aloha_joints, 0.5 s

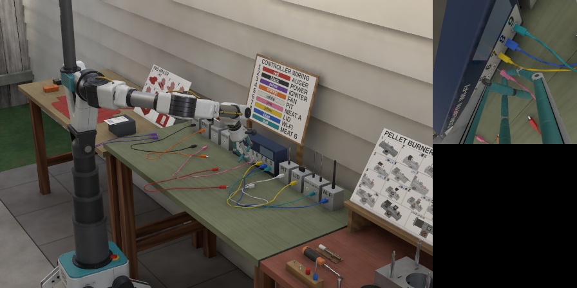R joints 94 59 -113 82 -96 47 23, 667 -362 50, 42 3 -91, -90 -5 -42, 38, tips 0 53 154, 9 5 201, -11 6 202. Torso joints 416. Base. Camera -837 -2693 1330, 45 80 -40, 87 -50 0
[1.643, 1.037, -1.976, 1.431, -1.667, 0.812, 0.408, 0.22, 0.000, 0.053, 0.154, 0.009, 0.005, 0.201, -0.011, 0.006, 0.202, 0.416, 0.000, 0.000, 0.000]

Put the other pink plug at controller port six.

[1.642, 1.033, -1.976, 1.429, -1.669, 0.813, 0.403, 0.13, 0.000, 0.053, 0.154, -0.006, 0.003, 0.196, 0.005, 0.005, 0.197, 0.416, 0.000, 0.000, 0.000]
